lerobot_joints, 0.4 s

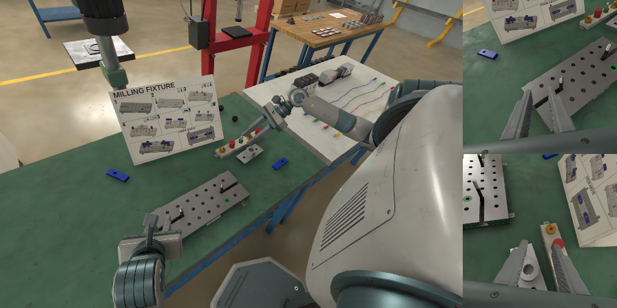R joints -17 46 14 118 -102 69 -42, 461 -375 967, 43 54 -72, 78 -63 0, 45. L joints 5 33 -25 136 -141 73 -1, 479 112 992, 48 -54 -69, -75 -66 0, 28. Torso joints 875. Camera 220 255 1603, 29 -60 -75, -84 -54 10
{"right_j1.pos": -16.8, "right_j2.pos": 45.9, "right_j3.pos": 14.5, "right_j4.pos": 118.4, "right_j5.pos": -102.5, "right_j6.pos": 69.0, "right_j7.pos": -42.0, "right_grip.pos": 35, "left_j1.pos": 4.9, "left_j2.pos": 33.5, "left_j3.pos": -24.9, "left_j4.pos": 135.8, "left_j5.pos": -141.2, "left_j6.pos": 72.7, "left_j7.pos": -1.1, "left_grip.pos": 22, "t1.pos": 874.8}

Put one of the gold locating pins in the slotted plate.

{"right_j1.pos": -16.9, "right_j2.pos": 48.3, "right_j3.pos": 19.5, "right_j4.pos": 102.8, "right_j5.pos": -91.6, "right_j6.pos": 69.0, "right_j7.pos": -58.3, "right_grip.pos": 38, "left_j1.pos": 4.9, "left_j2.pos": 33.5, "left_j3.pos": -24.9, "left_j4.pos": 135.8, "left_j5.pos": -141.2, "left_j6.pos": 72.7, "left_j7.pos": -1.1, "left_grip.pos": 22, "t1.pos": 874.8}
